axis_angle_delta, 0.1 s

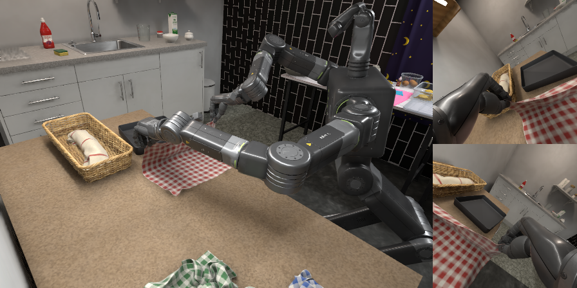R 534 65 137, 29 -4 -96, 88 -39 28, 0, tips 14 39 125, 22 50 125, 4 47 126, -13 47 122, -28 49 109. L 687 316 137, 37 -26 -89, -80 39 -44, 0, tips 13 -42 125, 21 -49 125, 4 -51 126, -13 -47 122, -28 -49 109. Base. Camera 270 1044 603, 21 -84 -50, -96 -27 4

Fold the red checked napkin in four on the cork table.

right position: -1.7 1.1 -1.5; rotation: -0.53 -0.73 0.44 2.3; thumb: 0.2 1.8 -0.6; index: -0.1 -0.9 -0.4; middle: 0.0 -0.5 -0.3; ring: 0.0 0.0 0.0; little: 0.0 0.0 0.0
left position: -1.8 1.2 -1.4; rotation: -0.59 -0.81 0.00 2.1; thumb: 0.4 -1.6 -0.6; index: -0.1 0.9 -0.4; middle: 0.1 0.5 -0.2; ring: 0.0 0.0 0.0; little: 0.0 -0.1 0.0
